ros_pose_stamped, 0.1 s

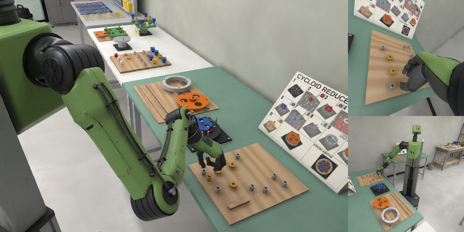R 353 -417 912, 0 -5 -100, 30 -95 5, 26, tips 15 26 124, 24 67 125, 6 68 125, -10 40 66. Base. Camera -292 -606 1570, 73 38 -56, 47 -88 2
pose: {position: {x: 0.3530, y: -0.4171, z: 0.9123}, orientation: {x: 0.988, y: 0.154, z: -0.003, w: 0.024}}
gripper: {position: 0.0263}
thumb: {thumb_x: 0.0152, thumb_y: 0.0262, thumb_z: 0.1245}
index: {index_x: 0.0240, index_y: 0.0674, index_z: 0.1253}
middle: {middle_x: 0.0063, middle_y: 0.0677, middle_z: 0.1252}
ring: {ring_x: -0.0097, ring_y: 0.0403, ring_z: 0.0659}
base: {forward: 0.0000, left: 0.0000, turn_left: 0.000}

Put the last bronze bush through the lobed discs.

pose: {position: {x: 0.3349, y: -0.4249, z: 0.8971}, orientation: {x: 0.992, y: 0.124, z: -0.008, w: 0.024}}
gripper: {position: 0.0217}
thumb: {thumb_x: 0.0152, thumb_y: 0.0282, thumb_z: 0.1245}
index: {index_x: 0.0232, index_y: 0.0659, index_z: 0.1253}
middle: {middle_x: 0.0061, middle_y: 0.0662, middle_z: 0.1252}
ring: {ring_x: -0.0107, ring_y: 0.0403, ring_z: 0.0659}
